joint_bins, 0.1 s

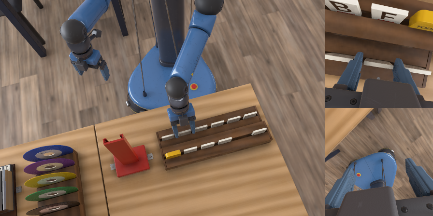R joints 5 -7 122 0 -110 7, 395 -241 203, 8 -1 -100, -21 -98 -1, 94. L joints -20 12 68 -17 -61 44, 559 106 44, 40 13 -91, 31 -95 0, 57. Torso joints 786. Base. Camera 910 124 1107, -39 -10 -92, -7 99 -8

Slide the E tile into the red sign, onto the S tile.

128 128 128 128 128 128 255 128 128 128 128 128 128 108 128 128 128 128
